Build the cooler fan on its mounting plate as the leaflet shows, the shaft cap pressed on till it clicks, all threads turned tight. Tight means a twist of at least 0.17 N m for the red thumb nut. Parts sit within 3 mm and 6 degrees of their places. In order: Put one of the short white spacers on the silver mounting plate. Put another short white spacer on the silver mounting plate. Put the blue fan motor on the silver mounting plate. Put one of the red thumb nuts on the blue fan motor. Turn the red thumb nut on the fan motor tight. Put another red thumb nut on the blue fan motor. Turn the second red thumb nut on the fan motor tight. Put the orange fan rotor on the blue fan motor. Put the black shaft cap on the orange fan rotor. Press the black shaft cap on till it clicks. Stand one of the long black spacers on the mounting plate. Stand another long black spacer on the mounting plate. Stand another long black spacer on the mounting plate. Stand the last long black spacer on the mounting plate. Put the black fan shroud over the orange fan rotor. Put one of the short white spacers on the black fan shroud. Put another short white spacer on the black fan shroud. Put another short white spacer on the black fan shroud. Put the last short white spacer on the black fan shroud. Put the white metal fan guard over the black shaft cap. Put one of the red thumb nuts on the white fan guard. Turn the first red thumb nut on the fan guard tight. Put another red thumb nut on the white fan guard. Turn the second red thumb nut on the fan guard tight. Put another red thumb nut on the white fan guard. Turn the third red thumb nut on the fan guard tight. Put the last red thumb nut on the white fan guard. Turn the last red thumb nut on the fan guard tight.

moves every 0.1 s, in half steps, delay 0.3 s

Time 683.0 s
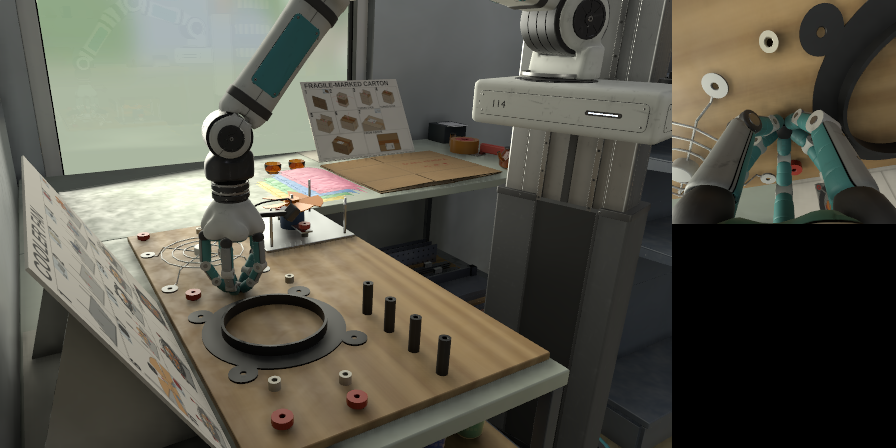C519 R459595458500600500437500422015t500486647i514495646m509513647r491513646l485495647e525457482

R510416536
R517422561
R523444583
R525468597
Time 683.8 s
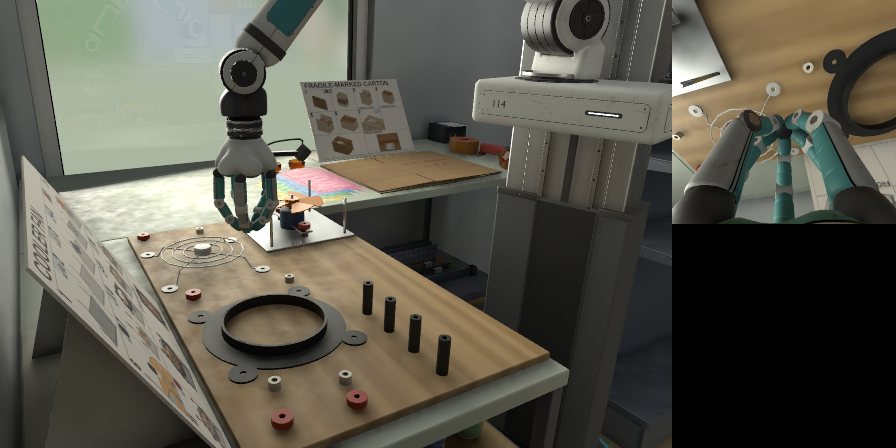C519 R464573475500600500437500422015t500486647i514495646m509513647r491513646l485495647e533437493

R528490604
R528492604
R526492605
R528492604
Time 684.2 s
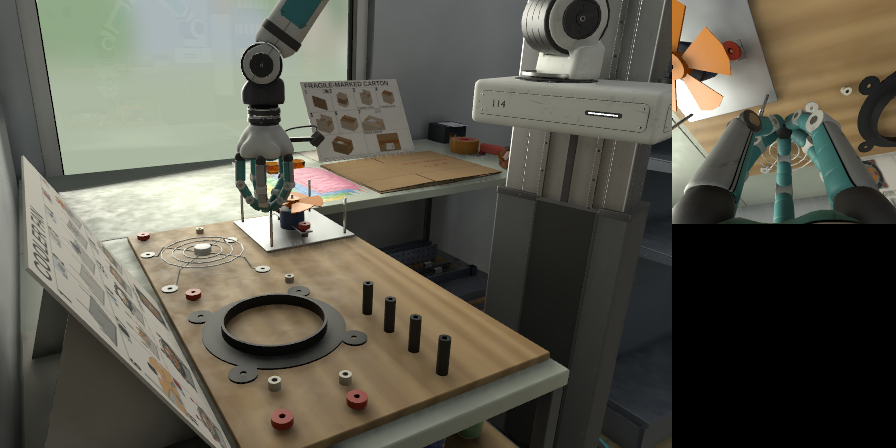C519 R470571500500600500437500422015t500486647i514495646m509513647r491513646l485495647e536430507

R526494593i489503494m492490493l512504493
R522500578
R516508551
R510512524
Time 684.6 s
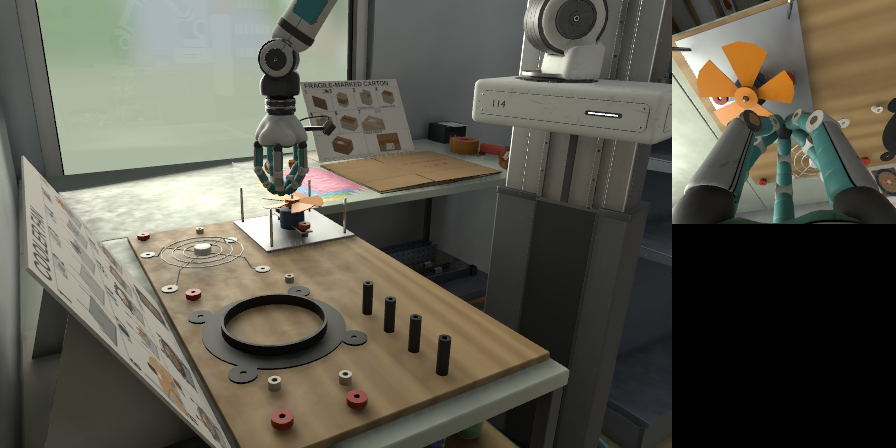C519 R475569523500600500437500422015t500486647i514495646m509513647r491513646l485495647e539427517

R503514507
R502512500
R502506500
hold
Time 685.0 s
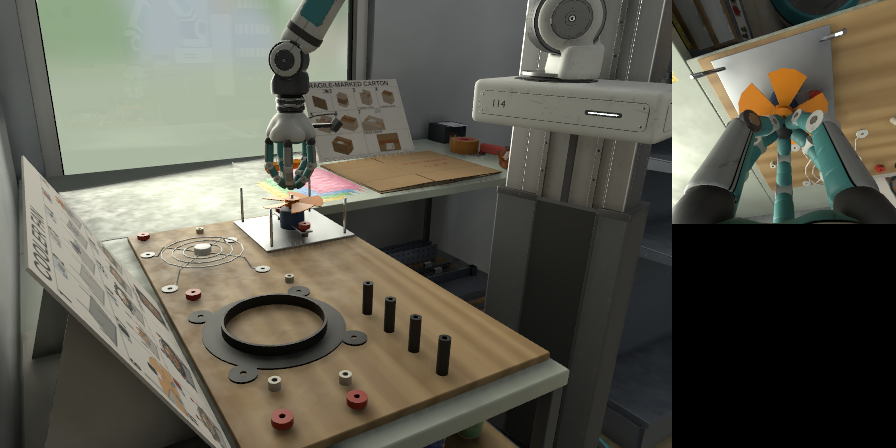C519 R477571532500600500437500422015t500486647i514495646m509513647r491513646l486495646e539428521

hold
hold
R502500498
hold
R502502500
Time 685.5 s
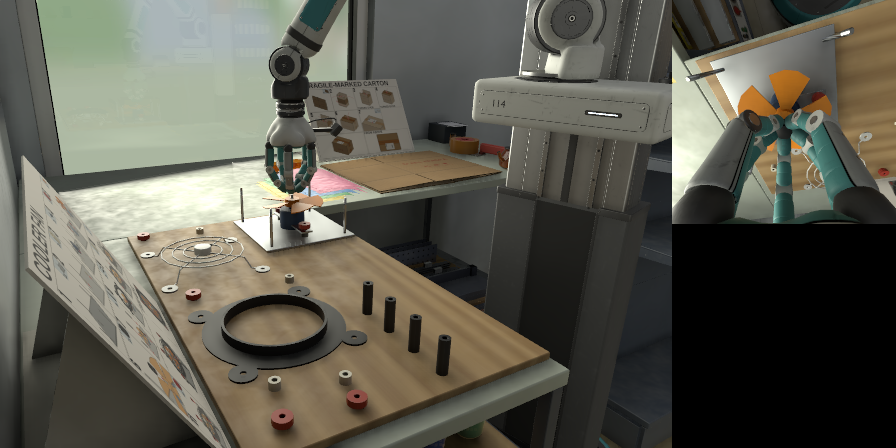C519 R477573532500600500437500423015t500486647i514495646m509513647r491513646l486495646e538429521

R502506500
R502510500
R502512498
R502510498500502502500
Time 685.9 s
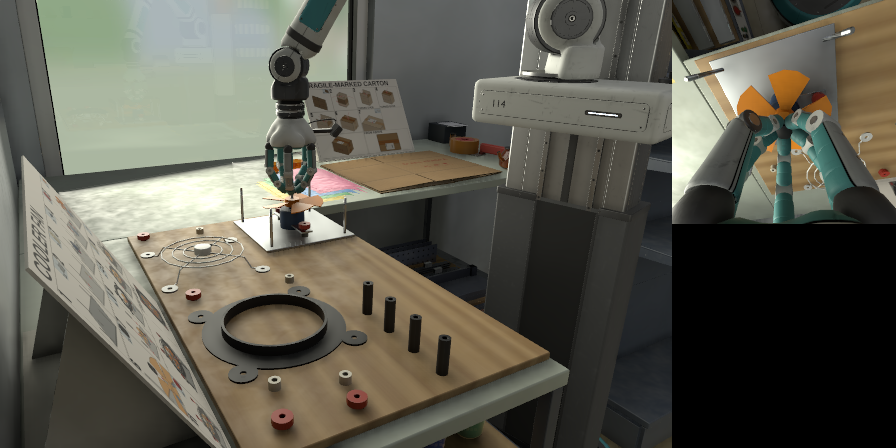C519 R477574532500600500437500422015t500486647i514495646m509513647r491513646l486495646e537430521

R502508500
hold
hold
Rt500507496i492502496m494492495r505492495l509503495
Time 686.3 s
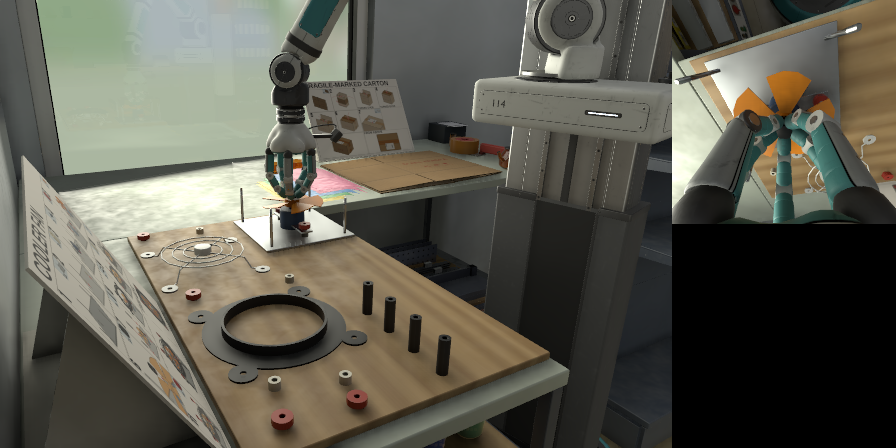C519 R477576532500600500436500423015t500486647i514495646m509513646r491513646l486495646e536431522

Rt500502499i497501499m498497499r502497499l503501499
Rt500499500i501500500m500501500r500501500l499500500
hold
Rt500499500m500501500r499500500
Ri501500500m501501500r499500500l499500500
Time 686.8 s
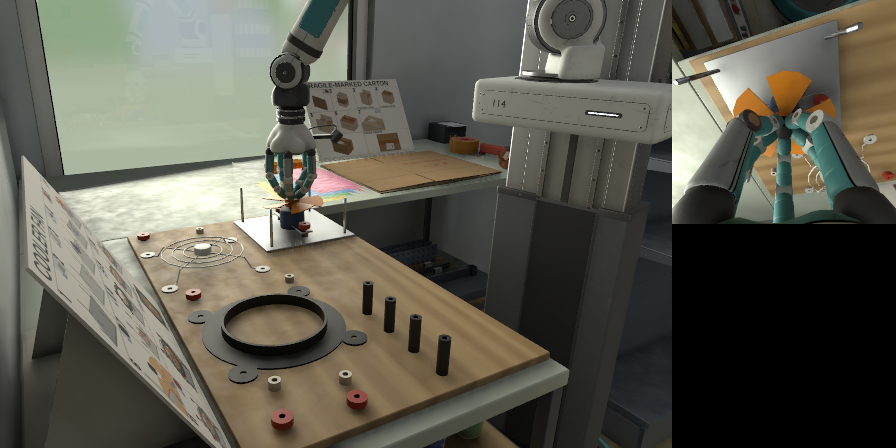C519 R477576532500600500436500423017t500485647i515495647m510513647r490514647l485495647e536431522

Rt500497500i503499500m502502500r498502500l497499500
Rt500496500i505498500m503504500r497504500l495498500
Ri505498500m503504500r498503500l496499500
Ri502499500m502502500r499501500l498499500
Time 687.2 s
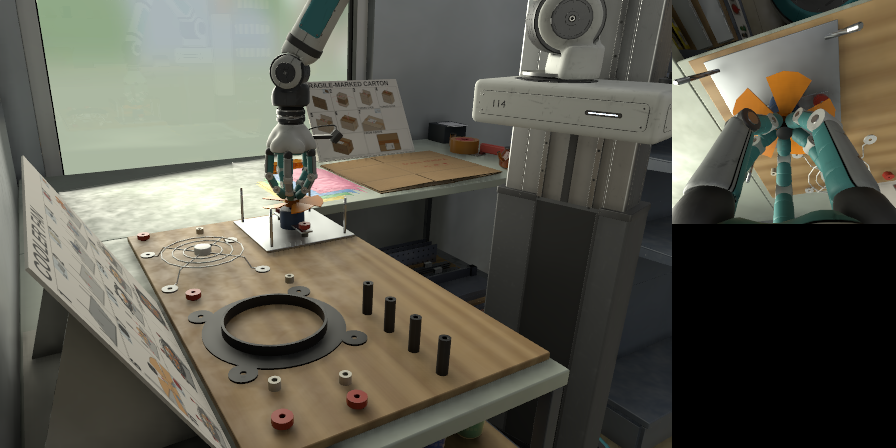C519 R477577532500600500436500423019t500483647i516495646m511515647r489515647l483495647e536431522

R502496498t500499500m500501500
R502488498m499499500
R502480500
R502476500
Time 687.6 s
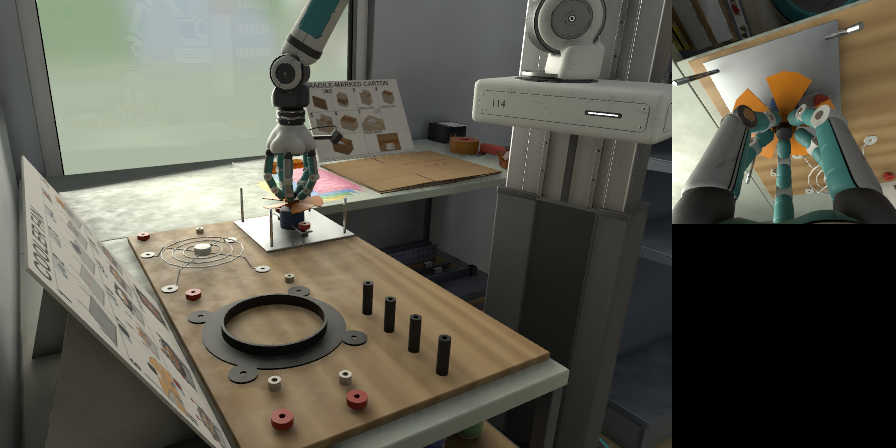C519 R477577532500600500436500423026t500480647i520493646m513518647r487517647l480493647e536431522

R502476500
R502484498
hold
hold
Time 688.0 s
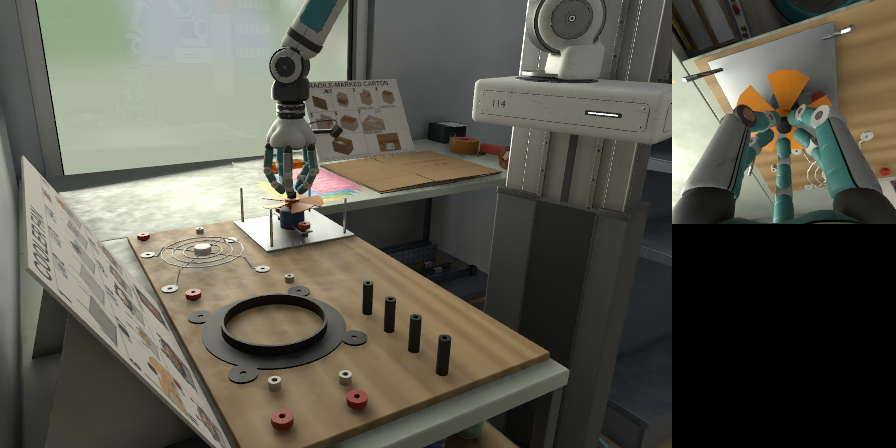C519 R477572532500600500436500423026t500479647i520493646m512517647r488517647l480493647e538429521

Rt500502500i499500500m499499500r501498500l501501500
Rt500506500i496502500m497496500r503495500l505502500
R502498500i492503500m495493500l508503500
Rt500506500i491503500m497496500r504495500l505501500
Rt500506500i495501500m497495500r504495500l505502500
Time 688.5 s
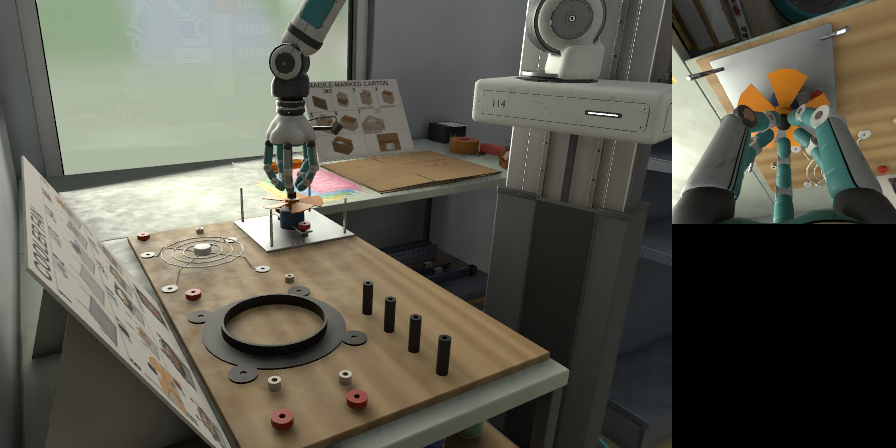C519 R477572532500600500436500423022t500482647i519494646m511516647r488516647l481494647e539428521

Rt500502499i498500499m499498499r502498499l502501499
Rt500507496i491503495m494491495r506492494l510503495
Rt500502500i498500500m499498500r502498500l502500500
Rt500502499i498501499m498498499r502497499l502501499
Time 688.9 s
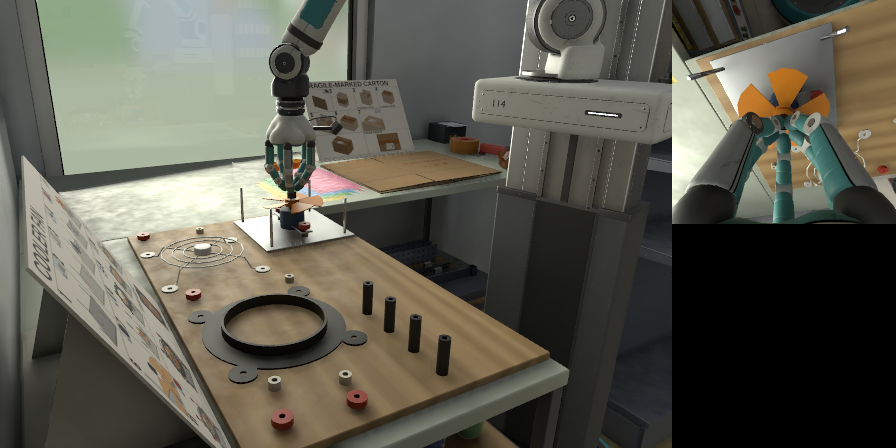C519 R477572532500600500436500423009t500488647i512496647m508511647r492510647l487496647e539428521

Rt500503499i497501498m498497498r503497498l503501498
Rt500501500i499500500m499499500r501499500l502501500
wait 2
Rr501499499
hold
Rl502500499
R502504500
R502510500
R502512500
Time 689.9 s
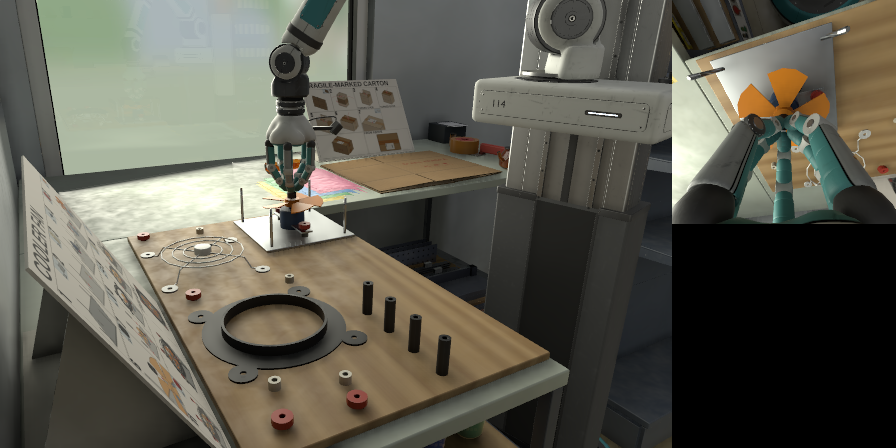C519 R477572532500600500436500423008t500489647i512496647m507510648r493510647l488496648e539428521

R502514500
R502516500t500501499
R502522500i498501499m499499499
R502526500i497501499m498499499r501499500l502501499
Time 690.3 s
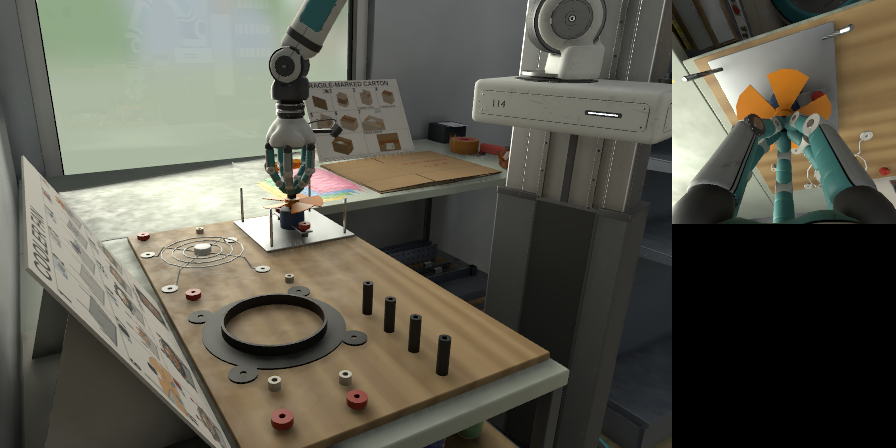C519 R477574532500600500436500423007t500489647i512496647m507510648r493510647l489496647e538430521

R502530500t500502499m498498499
R502532500r501498500
Ri496501499
Ri496502499m497498499
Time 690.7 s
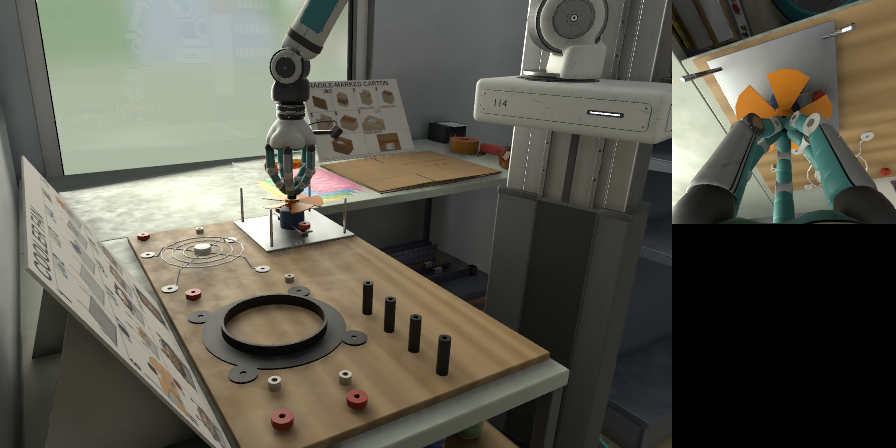C519 R477574532499600500436499423007t500488647i512496647m507509647r494509647l489496647e537430521

Rt500503499l503502499
R502530500i495502499r501498499
R502526500
R502518500m496497498
R502506500i495502498l504502499
R502494500t500503498i495502498
R502488500i494502498
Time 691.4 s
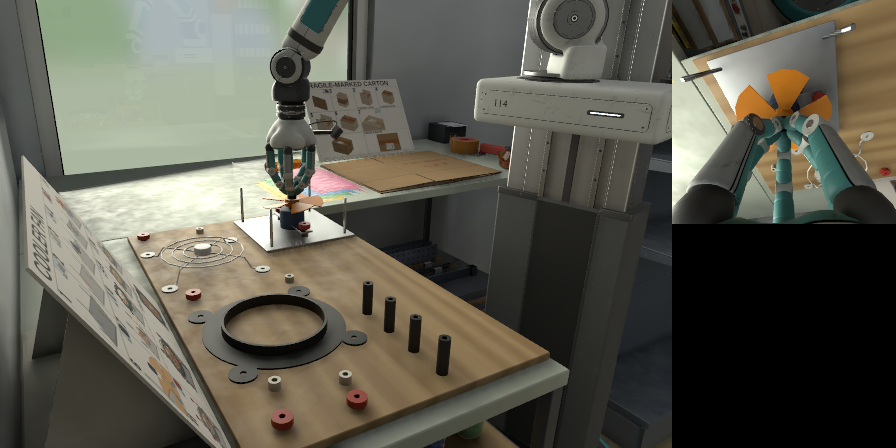C519 R477574532499600500436499423007t500489647i511496647m507509647r493509647l489496647e537430521

R502486500t500501499i497501498m499498499r501498499l503501498
R502488500i499500499m500499499r501499499l501500499
Rt500501500i500500499
hold
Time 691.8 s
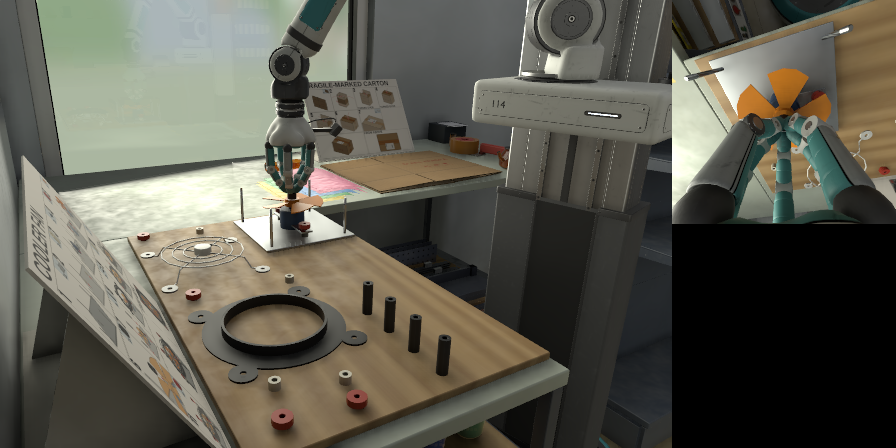C519 R477572532500600500436500423007t500489647i510497647m506510647r493510647l489497647e538429521

hold
hold
hold
R504500499
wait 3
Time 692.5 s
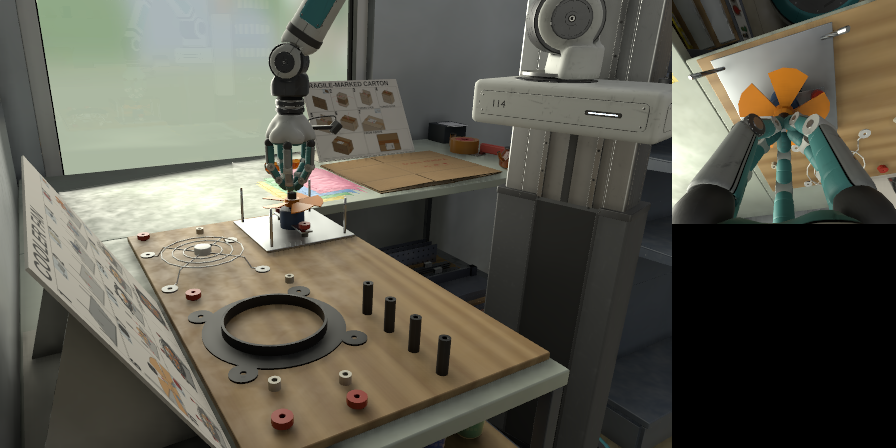C519 R477572532500600500436500423008t500489647i512497647m507510647r493510647l489496647e539428521

R503486496
R506478491t500499499i500500499m500500499r500500499l500500499
R516482466t500496499i503499499m502503499r498503499l497499499
R529492436500502500500t500492500i507498500m504506500r496506500l493498500
R536496413500504500500t500491500i509497500m505507500r495507500l491497500
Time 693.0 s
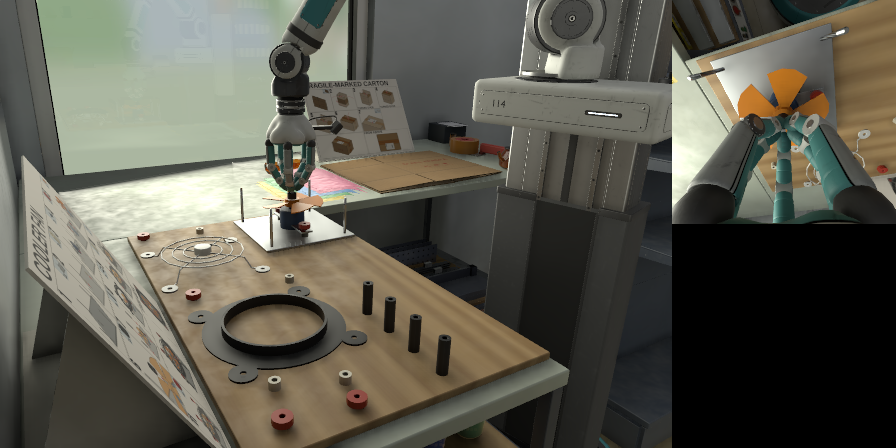C519 R477570531500600500436500423008t500489647i512497647m507510647r493510647l488496647e540427520

R540498401500506500500
R541498397500506500500
R543498397500506500500
R543498397498506500500r499501500
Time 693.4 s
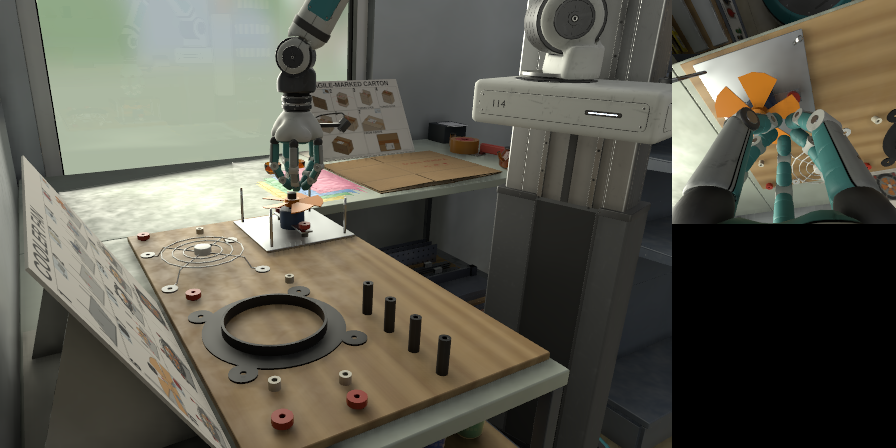C519 R483569517500600500435500424022t500480647i518494646m511515646r489515646l482494647e543423512

R543498397498506500500
R541496397
R543498397498504500500
R540498399498506500500
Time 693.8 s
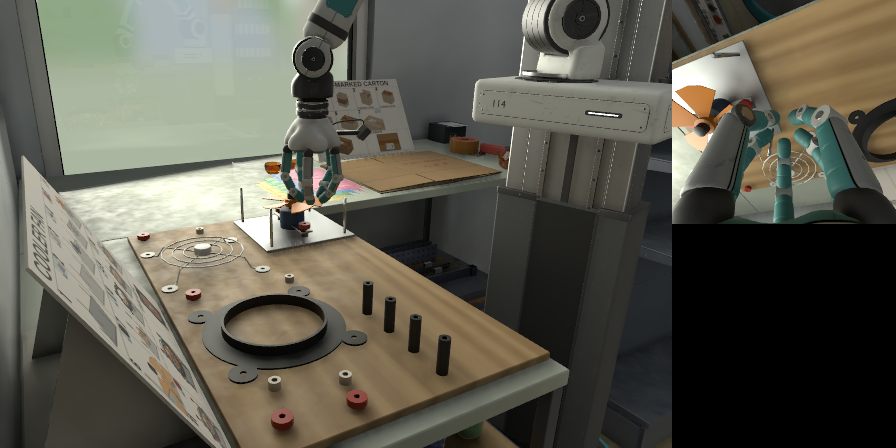C519 R491569497500600501432500427027t500478647i521493647m512517646r488517646l479493647e546420503

R540498399498506500500
R540498399498506500500
R540498399
R540498399500504500500
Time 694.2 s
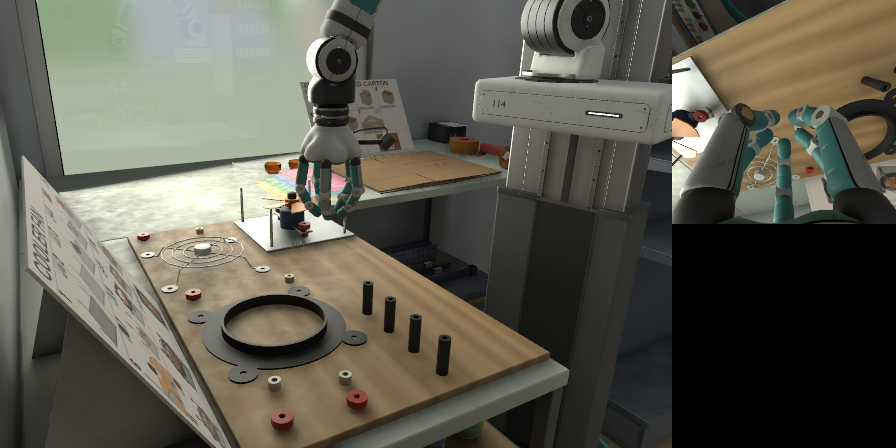C519 R501568472500600500428500430027t500478647i521493647m513518646r487518646l479493647e552419489

R540500403500506500500
R533506418
R524510437498504500500
R513514468
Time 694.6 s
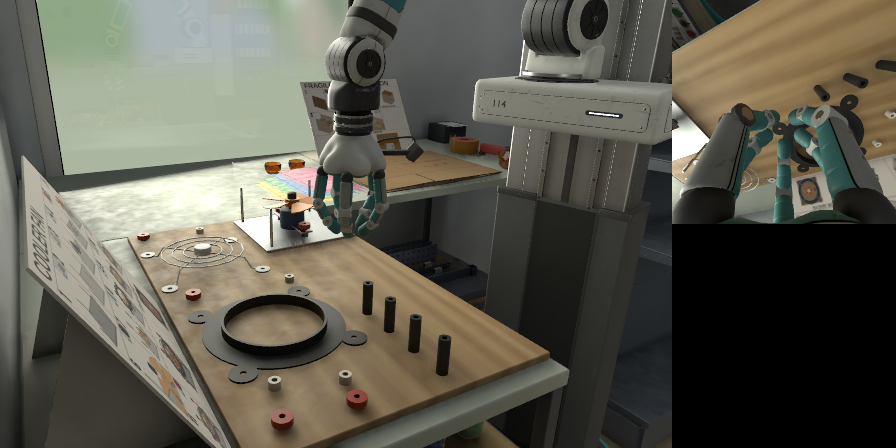C519 R509568450499600501426500433027t500478647i521493647m513518646r487518646l479493647e556420478

R506514491
R502510502
R499504504
hold
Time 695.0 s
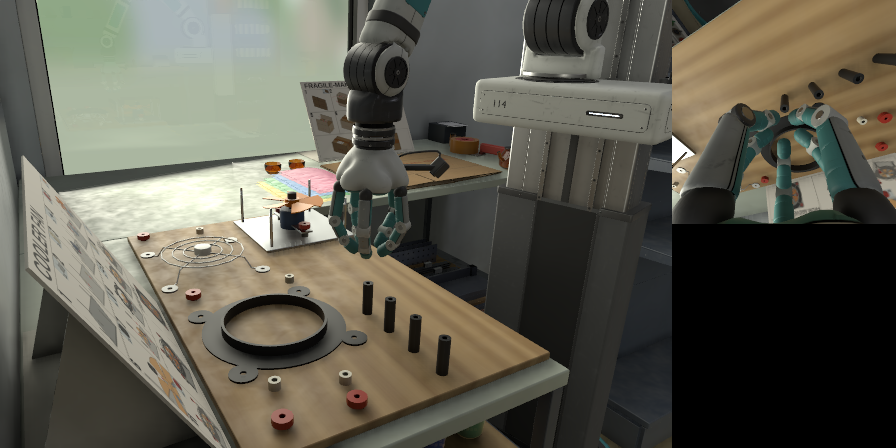C519 R514571439499600501424500435027t500478647i521493647m513518646r487518646l479493647e557422473

hold
hold
hold
hold
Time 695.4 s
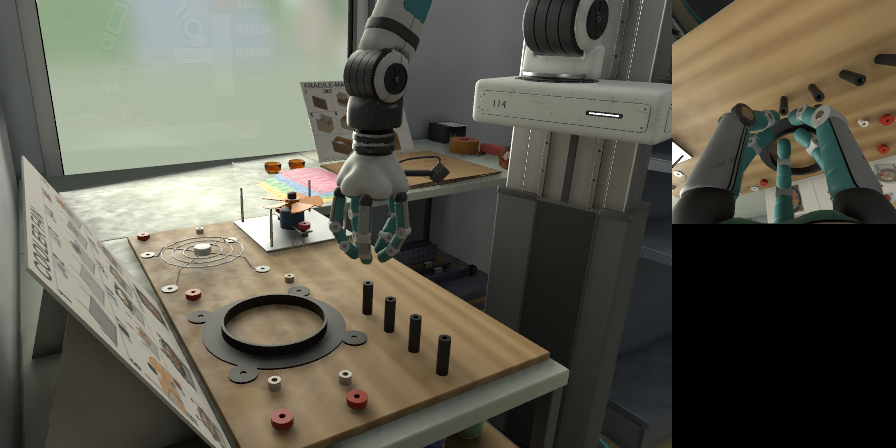C519 R514572439499600500424500435027t500478647i521493647m513518646r487518646l479493647e556423473

R499498504
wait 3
R500510502
R500522502
R500540502
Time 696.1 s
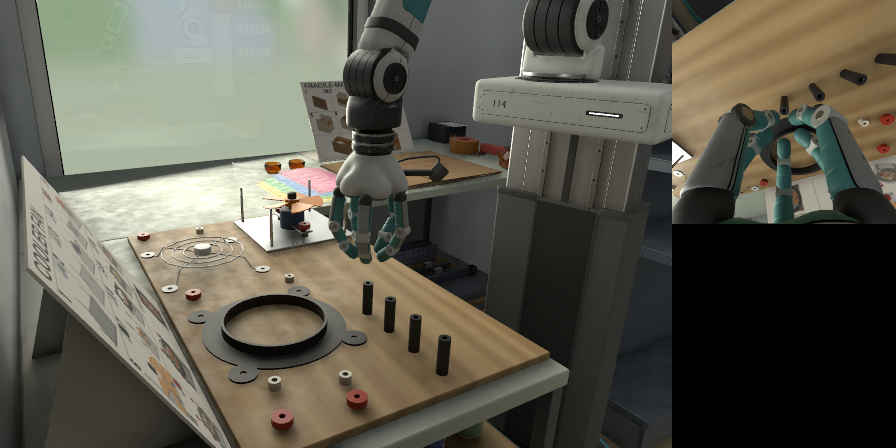C519 R514572439499600500424500435027t500478647i521493647m513518646r487518646l479493647e556423473

R502554502
R502552502
R500538502
R500526502
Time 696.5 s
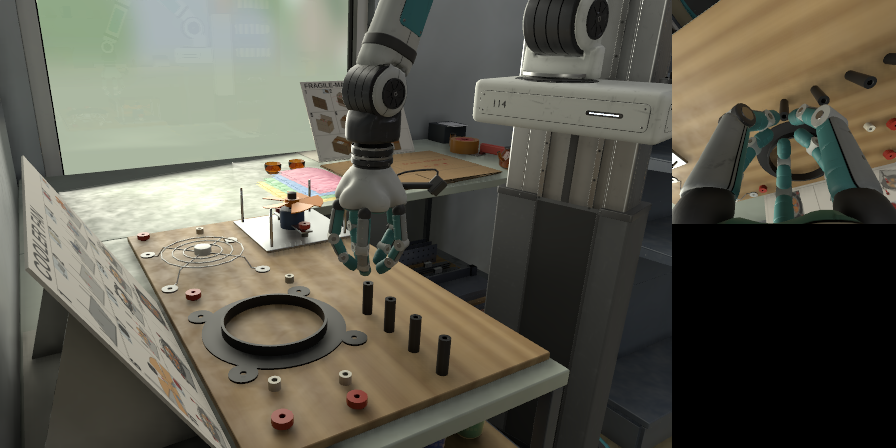C519 R514580439500600500424500435027t500478647i521493647m513518646r487518646l479493647e552428470

R501518504
R502510502
hold
hold
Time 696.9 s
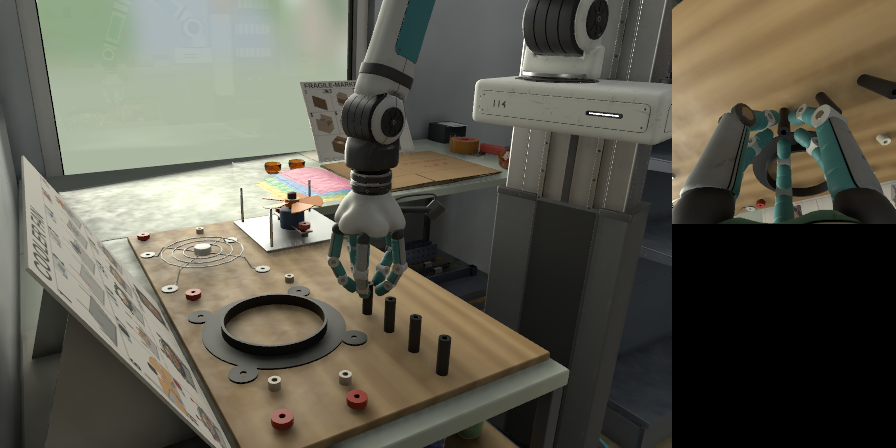C519 R514587439500600500424500435027t500478647i521493647m513518646r487518646l479493647e549433467

Rt500502500i498500500m499499500r501499500l502501500
Rt500505500i495501500m497496500r503496500l505502500
Rt500505500
Rt500505500i495502500m497496500r503496500l506502500
Rt500505500i495502500m497496500r503496500l506502500
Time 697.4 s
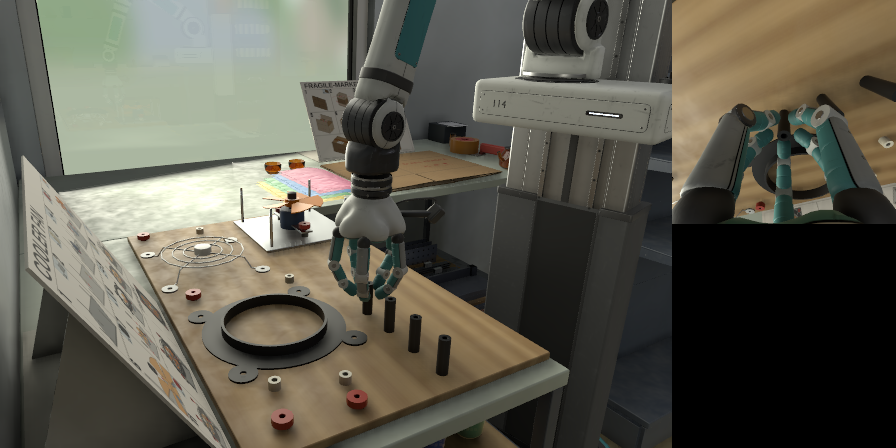C519 R514588439499600500424500435024t500480647i520493647m512517647r488517647l480494647e549433467

Rt500505500i495502500m497496500r503496500l506502500
Rt500505500i494502500m497495500r503496500l505501500
Rt500502499i497501498m498497498r501498499l504501498
Rt500505497i493502495m495493495r504495496l508502495
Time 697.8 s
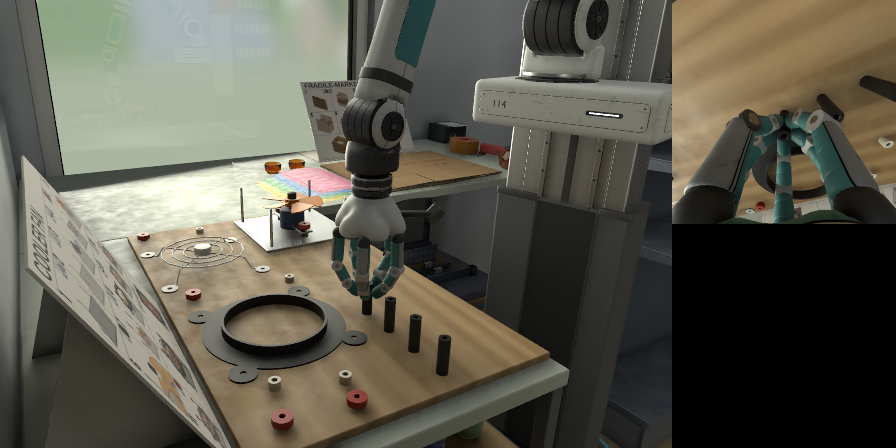C519 R514587439499600500424500435014t500486647i514495647m509513647r491512647l486496648e549433467

Rt500508495i489503492m493490492r506491493l512504492
Rt500509495i487504493m492489492r507490493l513504492
Ri488504493r506491494
Rt500508495
hold
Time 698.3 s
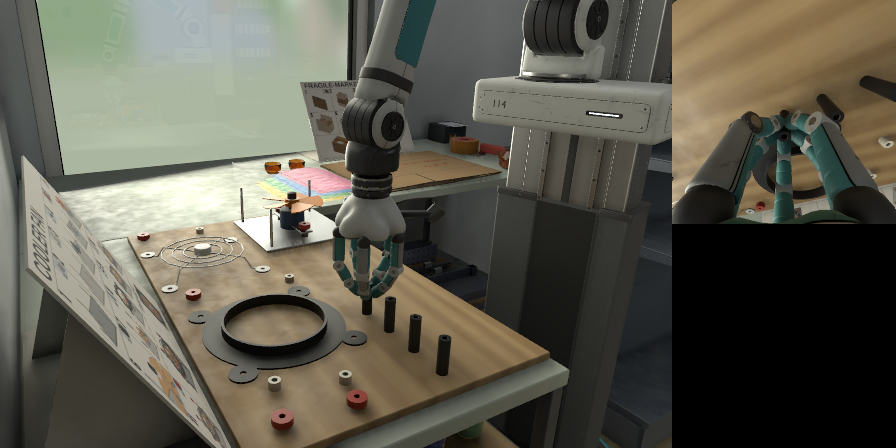C519 R514588439500600500424500435011t500487647i513496646m508512647r492511646l488496647e549433467

hold
R500488502
R499476506
R489470520
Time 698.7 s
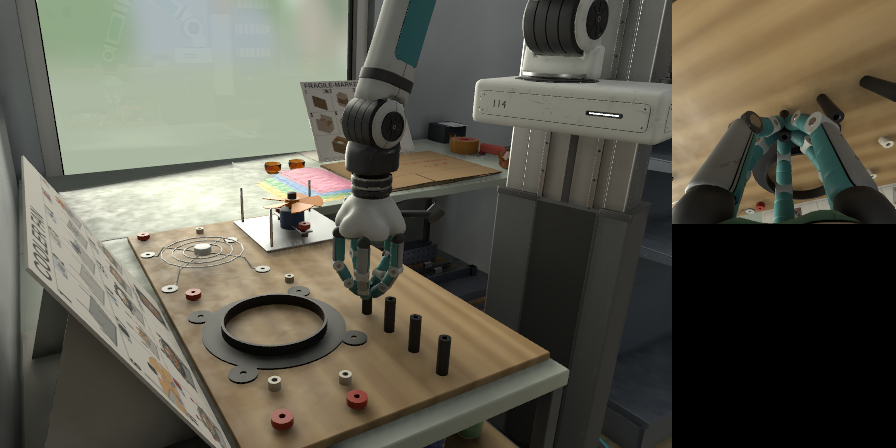C519 R514587439499600500424500435011t500487646i513496646m508512647r492511646l488496647e549433467

R478472539
R462472559
R450472575
R444468582i488503493l512505492
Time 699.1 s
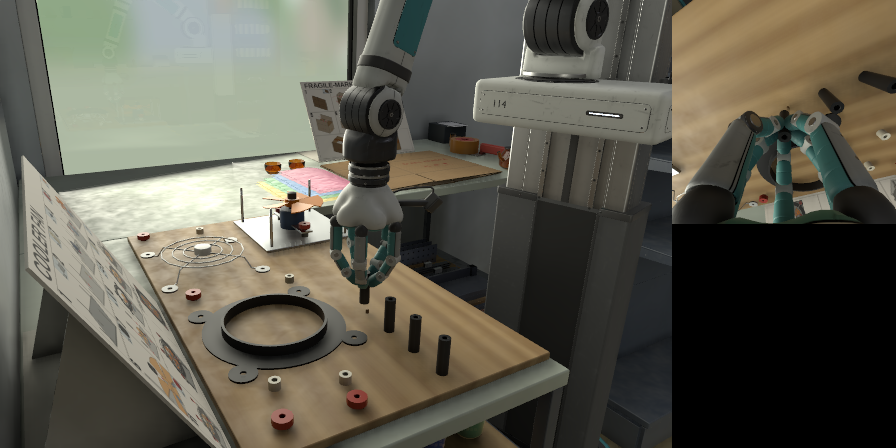C519 R511582443499600500424500435011t500487646i513496646m508512647r492511646l488496647e550429471

R444468582500502500500
R444468582
R444470584
R444470584
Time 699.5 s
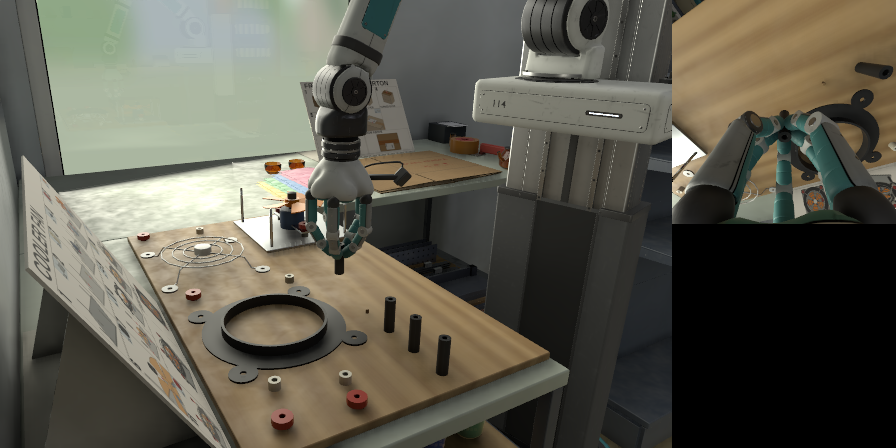C519 R500576459500600500424500435010t500487646i513496646m508512647r492511646l488496647e547426482

R444468582500502500500
R444468582
R446470583
R446470583m493489492r506492494l512505493
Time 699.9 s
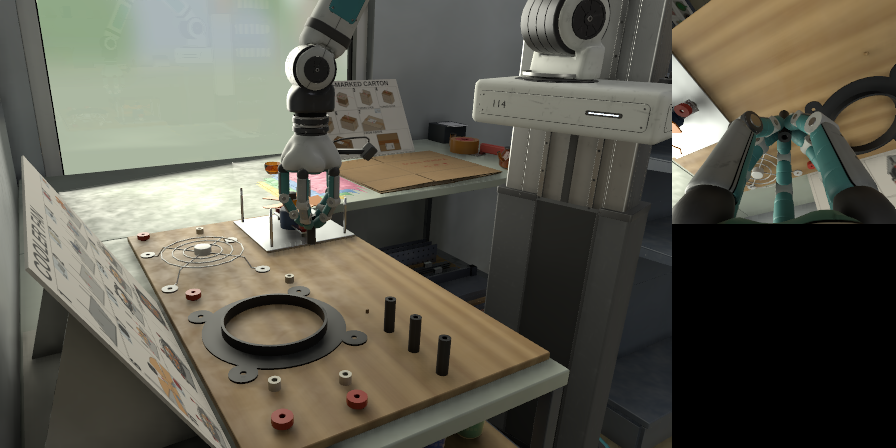C519 R487570477500600499423499436010t500487646i513496646m508512647r492511646l488496647e544424493

R447470581502502500500
R452476573
R460484560
R476496539
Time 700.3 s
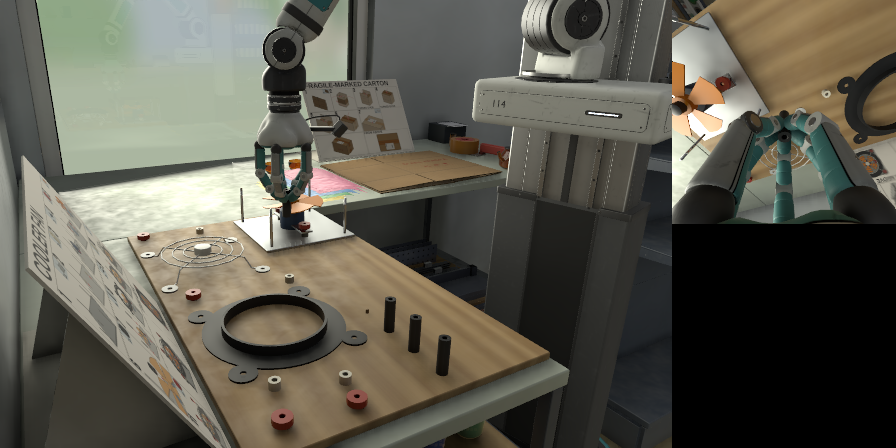C519 R476564492500600499423499436010t500487646i513496646m508511646r493511646l488496647e543424501

R489508518
R499512506
R500510502
R502506500
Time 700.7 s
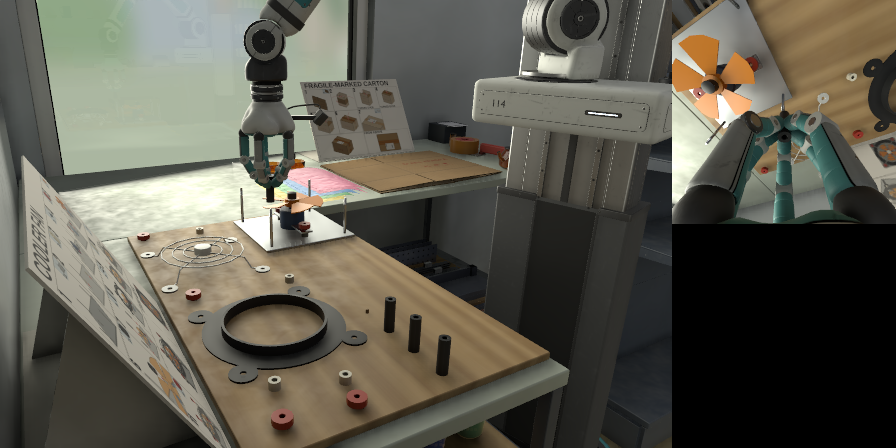C519 R469562503500600500423500437010t500487646i513496646m508511646r493511646l488496647e540426507

hold
hold
hold
hold
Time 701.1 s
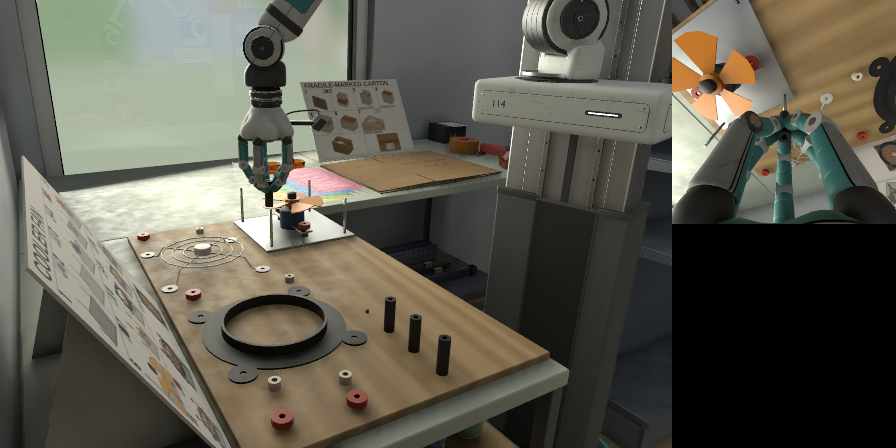C519 R468564504500600500423500437010t500487646i513496646m508511646r493511646l488496647e538427507

hold
R504498499
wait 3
R504500501
R504502501
R504504501
R504506501t500509495i488503493m493489493r505492495
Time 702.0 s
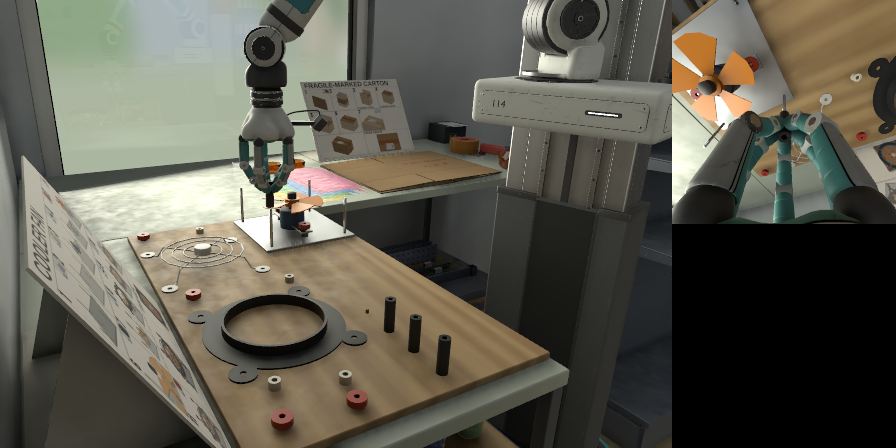C519 R469565503500600500423500437010t500487646i513496646m508511646r493511646l488496647e539427507

R502508500
R502506500
R502502500
hold
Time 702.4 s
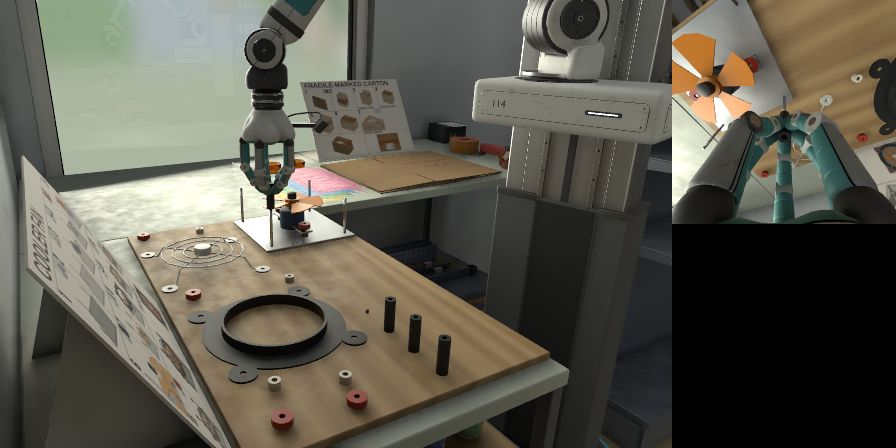C519 R469566503500600500423500437010t500487646i513496646m508511646r493511646l488496647e538428507

hold
R502508500
R502520500
R502534500
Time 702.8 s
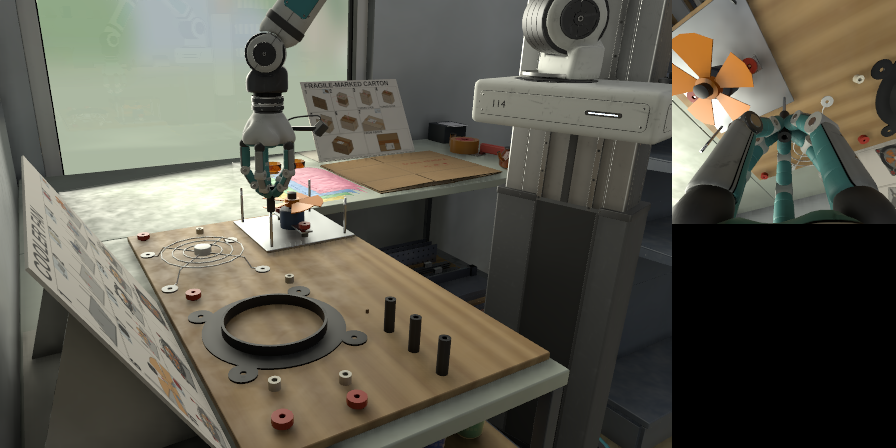C519 R469567503500600500423500437010t500487646i513496646m508511646r493511646l488496647e538428507

R502542500
R502546500
R504546501
R504544501
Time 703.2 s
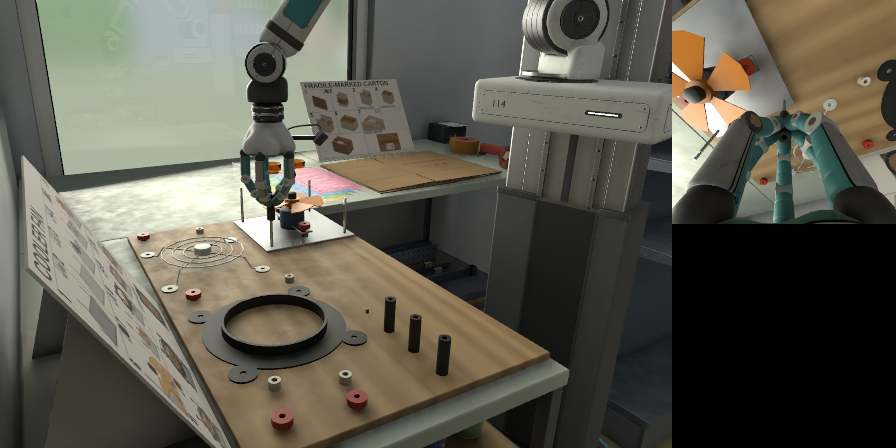C519 R469574503500600500423500437010t500487646i513496646m508511646r493511646l488496647e534433506

R502538500
R502526500
R502514500t500507497i491502495m495492495r503494497l509503495
R502504500t500502499i497501499m498497499r501498499l503501499
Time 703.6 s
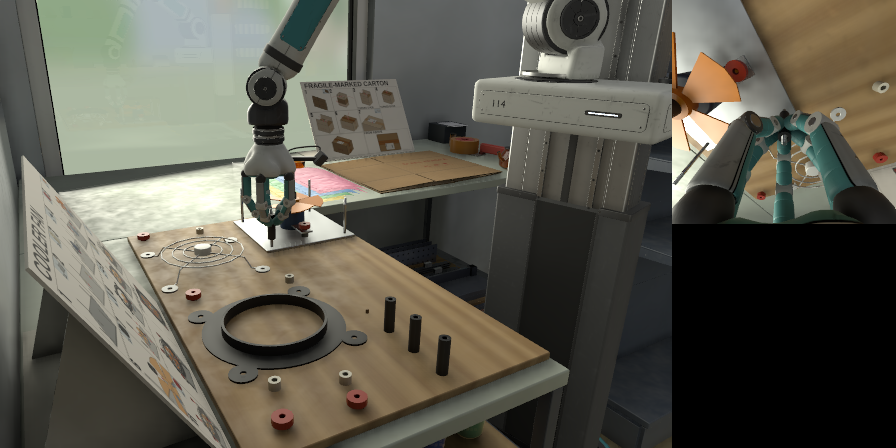C519 R469583503500600500423500437011t500487646i513496646m508511646r493511646l488496647e530439506

Rt500499500i501500500m500501500r500501500l499500500
hold
Rt500499499m500500499r500501499l499500499
Ri501500499m501500499r499501499
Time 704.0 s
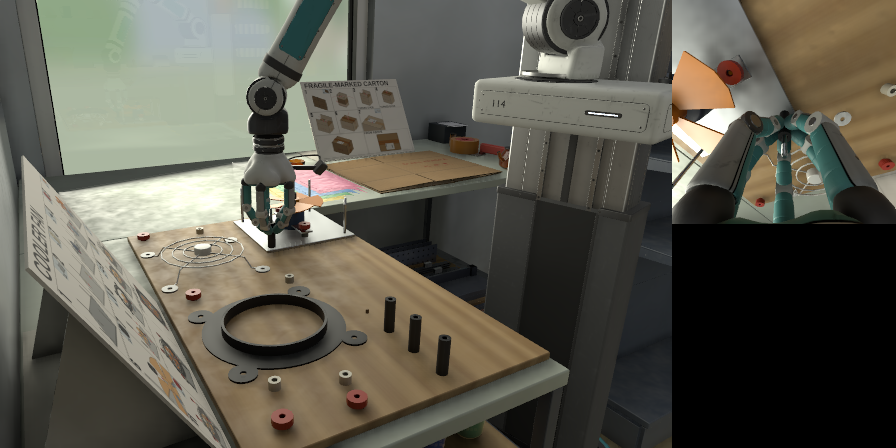C519 R469586503500600500423500437013t500486647i514496647m509512647r492512646l487496647e529440506

Rt500497500i503499500m502502500r498502500l497499500
Rt500493500i507497500m505506500r496505500l492497500
Ri506498500m504505500r496505501l493498500
Rt500496500m502503500
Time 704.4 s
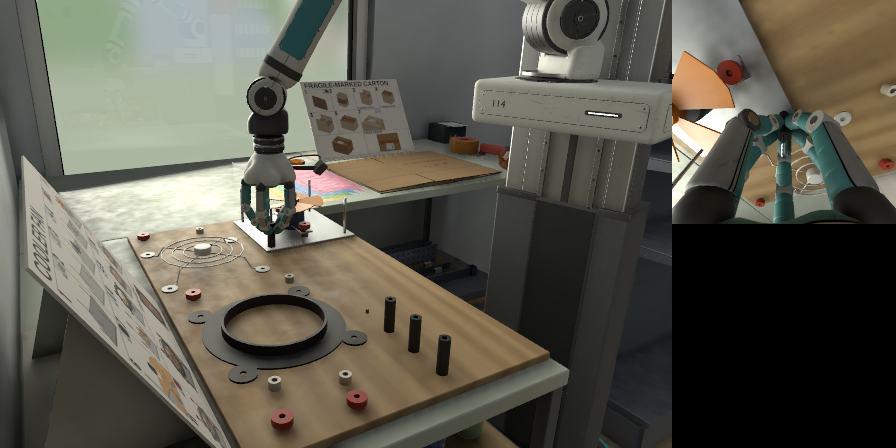C519 R469586503500600500423500437016t500485646i515495646m510513646r491513646l485496646e529440506

Rl498499500
hold
hold
R502486500
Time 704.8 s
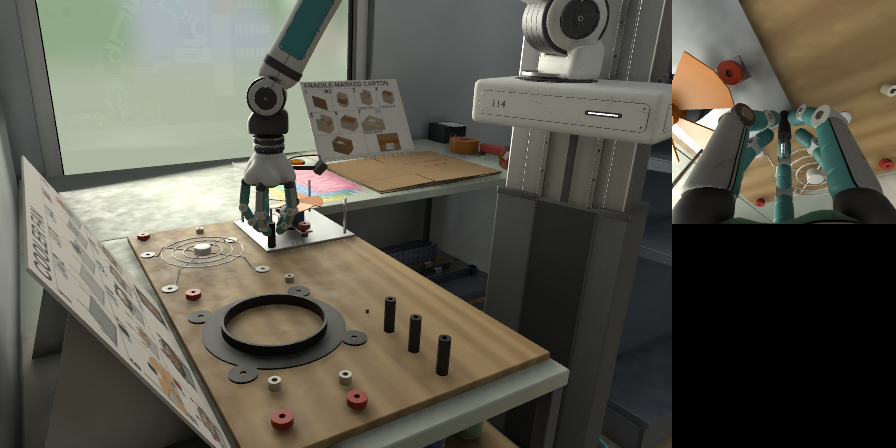C519 R469586503500600500423500437028t500478646i521493646m513518646r487518646l479493646e529440506

R502472500
R504450499
R507432493
R516418476500498500500
R531420458500494500500
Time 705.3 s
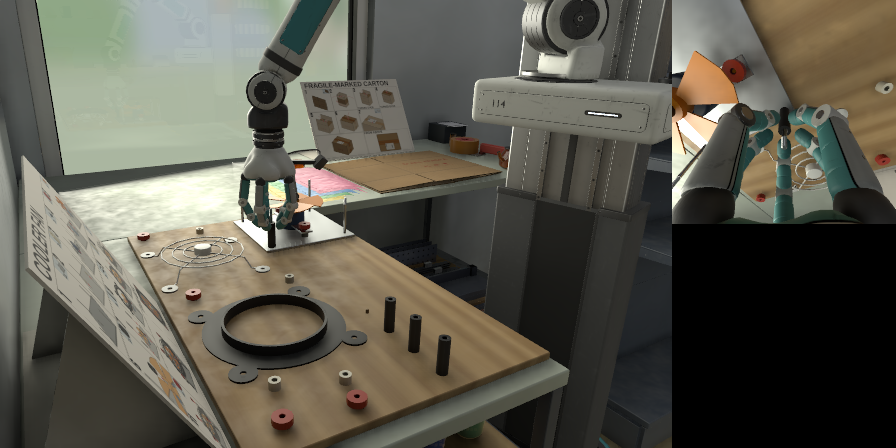C519 R469582503500600500423500437028t500478646i521493646m513518646r487518646l479493646e530438506

R545442436500492500500
R555468420500492500500
R561490412500490498500
R561500412500490498500
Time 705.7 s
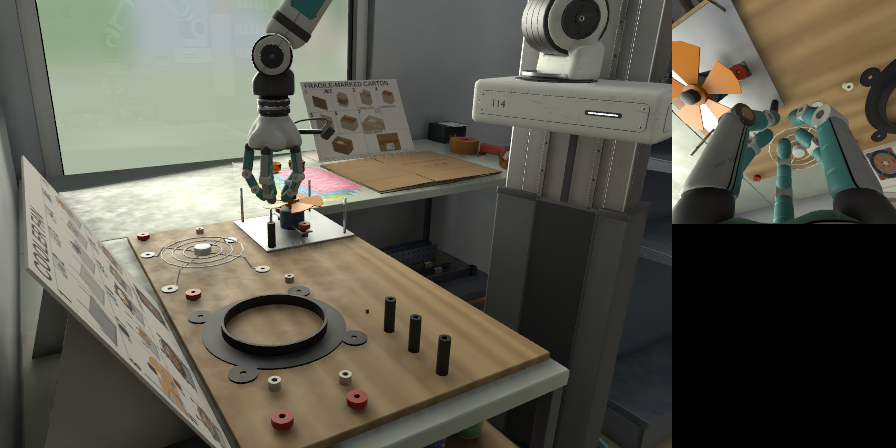C519 R475565495499600500425500434028t500478646i521493646m513518646r487518646l479493646e541425502

R561506412498490500500
R561506412498490500500
R561504412498490500500
R561504412500490500500
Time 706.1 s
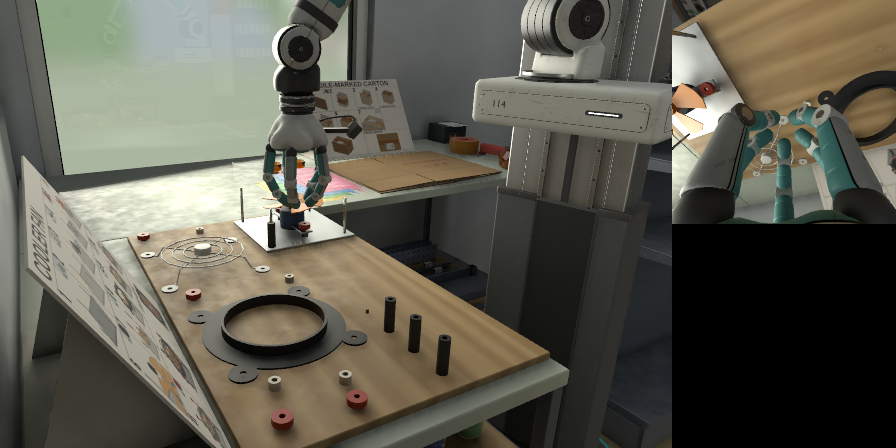C519 R488565476500600500430500429028t500478646i521493646m513518646r487518646l479493646e548421493

R561504412500490500500
R561504412498490500500
R561504412498490500500
R560506414498490500500
